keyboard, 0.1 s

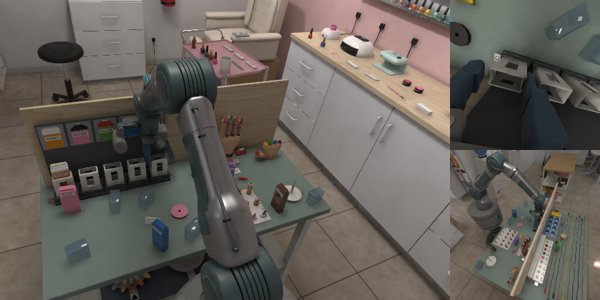R -182 784 862, -1 100 3, -91 1 -42, 70. Base. Camera 878, 7 63 77, 99 -12 0

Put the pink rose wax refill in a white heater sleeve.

> r4 z5
